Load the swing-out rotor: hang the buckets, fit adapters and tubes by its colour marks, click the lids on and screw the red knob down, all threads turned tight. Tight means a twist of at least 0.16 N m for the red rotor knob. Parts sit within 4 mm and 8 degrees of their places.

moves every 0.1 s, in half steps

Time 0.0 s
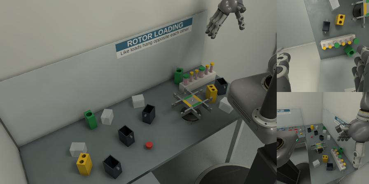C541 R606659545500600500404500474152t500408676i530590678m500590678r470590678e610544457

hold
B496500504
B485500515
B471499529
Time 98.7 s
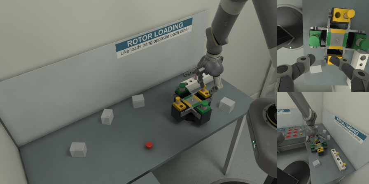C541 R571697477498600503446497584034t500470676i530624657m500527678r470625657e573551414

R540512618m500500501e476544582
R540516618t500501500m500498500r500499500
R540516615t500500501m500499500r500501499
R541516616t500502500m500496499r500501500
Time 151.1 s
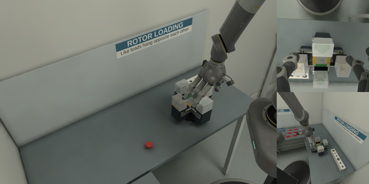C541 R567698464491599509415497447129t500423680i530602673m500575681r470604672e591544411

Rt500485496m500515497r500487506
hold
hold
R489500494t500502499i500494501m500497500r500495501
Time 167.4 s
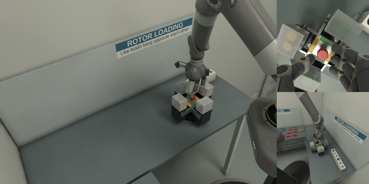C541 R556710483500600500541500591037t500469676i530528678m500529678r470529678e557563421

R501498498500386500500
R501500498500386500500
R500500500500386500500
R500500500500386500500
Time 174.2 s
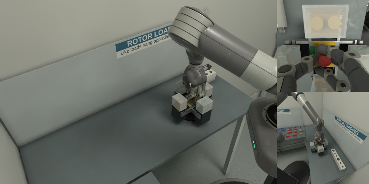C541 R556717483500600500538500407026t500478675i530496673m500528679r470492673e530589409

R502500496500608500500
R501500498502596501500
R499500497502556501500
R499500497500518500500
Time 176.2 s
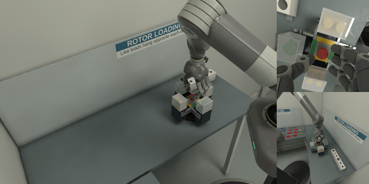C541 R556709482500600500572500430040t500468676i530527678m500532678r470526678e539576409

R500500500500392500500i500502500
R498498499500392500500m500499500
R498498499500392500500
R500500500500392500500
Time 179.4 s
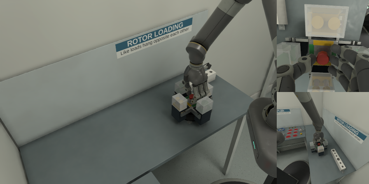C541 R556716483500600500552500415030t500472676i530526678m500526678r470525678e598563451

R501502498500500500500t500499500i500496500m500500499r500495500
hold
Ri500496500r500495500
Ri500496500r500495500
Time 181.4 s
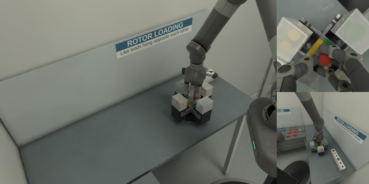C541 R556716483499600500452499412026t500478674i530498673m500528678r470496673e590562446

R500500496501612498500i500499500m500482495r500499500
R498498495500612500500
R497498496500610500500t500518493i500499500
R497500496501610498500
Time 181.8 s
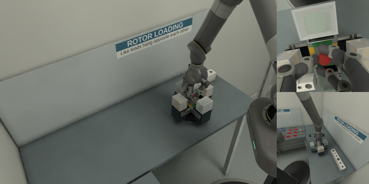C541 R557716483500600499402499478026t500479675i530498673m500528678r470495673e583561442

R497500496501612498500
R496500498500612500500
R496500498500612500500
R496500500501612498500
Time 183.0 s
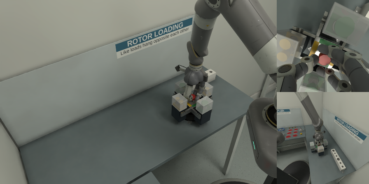C541 R555717482500600500570500571026t500478675i530497673m500528678r470495673e555567425

R503500504500612500500
R504500505500612500500
R504500505500612500500
R505500503500612500500
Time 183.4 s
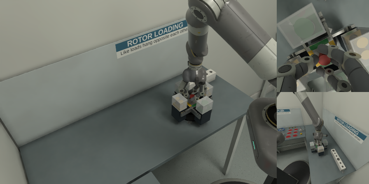C541 R555717483500600500600500493026t500478675i530496673m500528679r470494673e545573418

R504500502500610500500
R504500500500610500500
R504500500500612500500
R504500500500612500500
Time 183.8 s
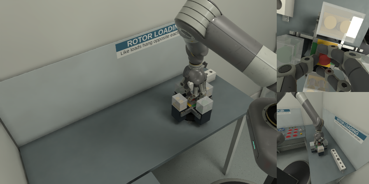C541 R555717483500600500569500427026t500479675i530496673m500528679r470494673e535582411

R504500497500612500500m500480494
R504500497500612500500
R504500497500604500500
R502500496500564500500
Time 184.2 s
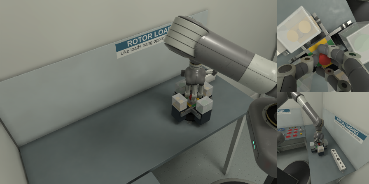C541 R556717483500600500481500402026t500479675i530496673m500528679r470494673e527593406

hold
hold
R499498497502500501500
hold
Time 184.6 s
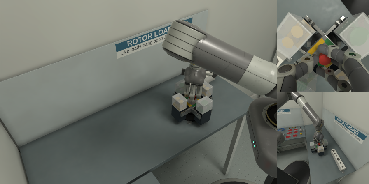C541 R556717483500600500472500404026t500479675i530496673m500528679r470494673e526594405

hold
R498498495t500514495m500484496
R497498494t500505499m500495499
R497498494t500499500i500501500m500501500r500501500
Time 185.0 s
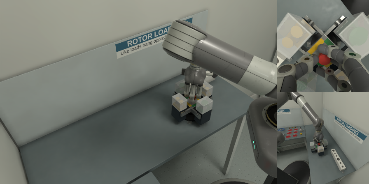C541 R556717483500600500472500404026t500478675i530496673m500528679r470494673e526594405

R497494494t500499499i500502500m500503500r500503500
R498482495t500498499i500504500m500504500r500504500
R500470496498492499500t500498499i500505501m500505500r500505501
R501470498498452499500t500490500i500523503m500509499r500523503
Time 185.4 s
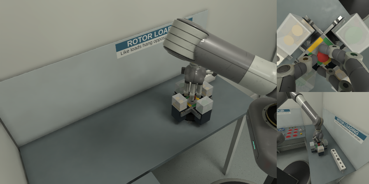C541 R556713482500600500474500403033t500475675i530499673m500532679r470497673e527592403

R502478501500410500500t500492500i500526504m500505499r500525504
R504488502500392500500t500496501i500524504m500501500r500526504
R502496501500390500500m500496500r500516503
R500500500500390500500i500507501m500493500r500509501
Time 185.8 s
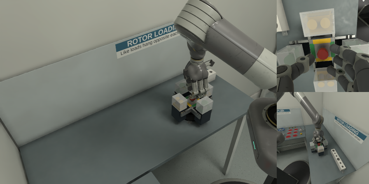C541 R556710482500600500548500412043t500468676i530525677m500535678r470524677e536579407

R500500500500390500500m500494500
R500500500500390500500r500502500
R500500500500390500500
R500500500500390500500
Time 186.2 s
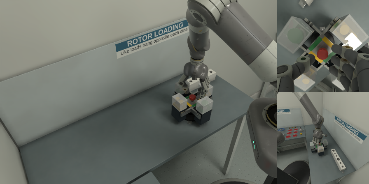C541 R556710483500600500598500479037t500469676i530528678m500530678r470528678e546570414

R500498500500390500500
R500498500500390500500
R500500500500390500500
R500500500500390500500
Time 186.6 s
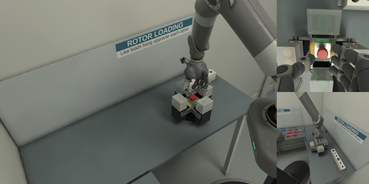C541 R556710483500600500580500560037t500469676i530528678m500529678r470528678e556564420

R500500500500390500500
R501500498500390500500
R500500500500392500500
R500500500500392500500
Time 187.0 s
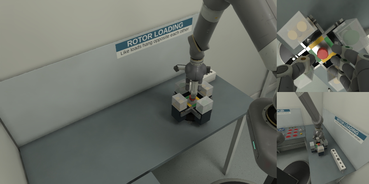C541 R556710483500600501508499600037t500469676i530528678m500529678r470528678e566560426

R498500499498390499500
R498500499498390499500
R500498500499390502500
R503498499499390502500
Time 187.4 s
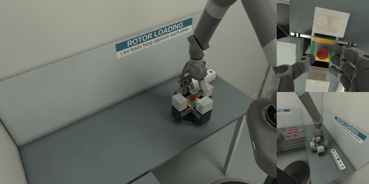C541 R556710483500600500430500571037t500469676i530528678m500529678r470528678e574558431

R503500499500392500500
R498500499500392500500
R498502499500390500500
R502510501500390500500
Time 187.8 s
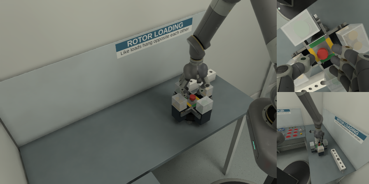C541 R556710482500600500400500494037t500469676i530528678m500529678r470528678e582557436

R502522501500398500500
R500528500500438500500
R498530499500480500500t500505500i500497501m500495500r500497501
R498522499i500496501r500496501
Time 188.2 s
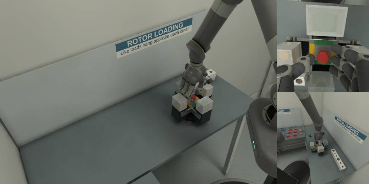C541 R556715483500600500415500447036t500470676i530528678m500529678r470528678e584561442

R500512500t500506500i500496500m500494500r500495500
Rt500500499i500494500m500494500r500494500
Rt500499500i500494500m500499500r500494500
Rr500494500
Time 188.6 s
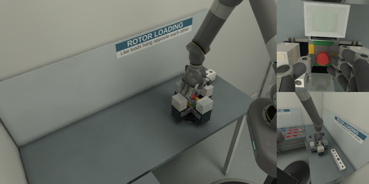C541 R556717482500600500415500447030t500472676i530522678m500525679r470522678e584561443

Ri500494500r500494500
Ri500494500r500494500
Ri500494500r500494500
R504500502i500494500r500494500
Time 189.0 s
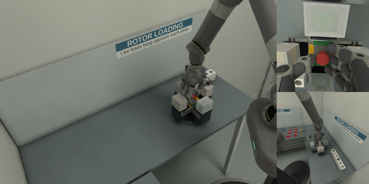C541 R556717483500600500415500448031t500471676i530516679m500526679r470515679e584561443

R505500503i500494500r500494500
Ri500494500r500494500
Rt500501499i500499499r500499499
Rt500510497i500496498m500493498r500496498
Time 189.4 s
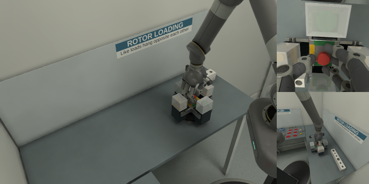C541 R556717483500600500415500448032t500471676i530510679m500527679r470509679e584561443

Rt500518494i500493496m500488496r500493496
R502500501500506500500t500523491i500490495m500485495r500490495
R500500500500514500500t500519492
R499500497500530500500t500518493i500494498m500482495r500494498
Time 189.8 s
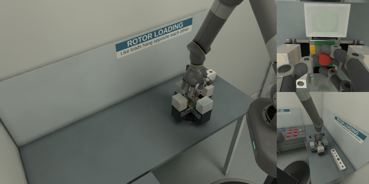C541 R557717483500600500413500451027t500478674i530502674m500528679r470502674e584561443

R499500497500550500500m500481494
R497500496500578500500
R497500496500602500500m500480494
R497500496501610498500
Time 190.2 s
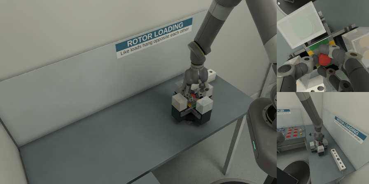C541 R557717483499600500400499496026t500479674i530498673m500528679r470498673e579561440

R496500498501612498500
R496500498500612500500
R496500500500612500500
R496500500500612500500
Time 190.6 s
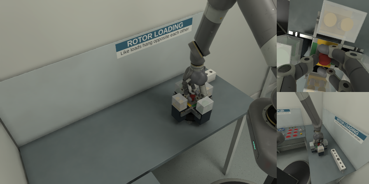C541 R557717482500600500440500580026t500478674i530498673m500528679r470497673e571562435

R496500503500612500500
R496500503500612500500
R498500504500612500500
R498500504498612499500
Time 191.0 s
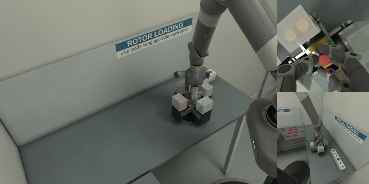C541 R556717481499600500521500598026t500478674i530498673m500528679r470497673e562564429

R499500506498612499500
R500500504501612498500
R502500505501612498500
R502500505500612500500
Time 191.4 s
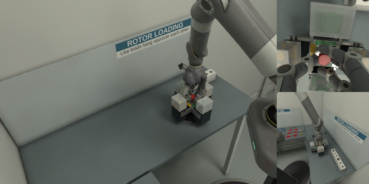C541 R555717482500600500588500547026t500478674i530498673m500528679r470497673e551569422

R504500505500610500500
R504500505500598500500
R504500505500582500500
R505500503500570500500
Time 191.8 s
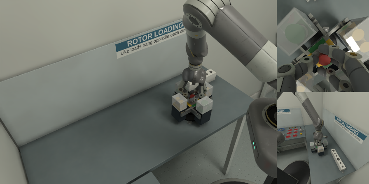C541 R555717483500600500597500475026t500478674i530498673m500528679r470497673e542576417

R504500502500560500500
R504500500500554500500
R504500500500548500500
R504500500500542500500
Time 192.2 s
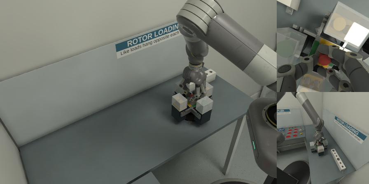C541 R555717483500600500581500441026t500478674i530498673m500528679r470497673e537580414

R504500500500538500500
R503500499500534500500
R503500499500528500500
R504500500500518500500
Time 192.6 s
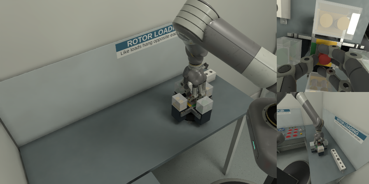C541 R555717483500600500561500420027t500478674i530498673m500529679r470497673e535583411

hold
hold
R508498502501504498500
R508498502501510498500
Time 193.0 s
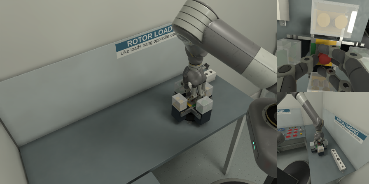C541 R555717483500600500558500419027t500479674i530498673m500529679r470497673e534584411

R508500502500524500500
R510500503500538500500
R511498501501542498500m500479493
R511498501501540498500
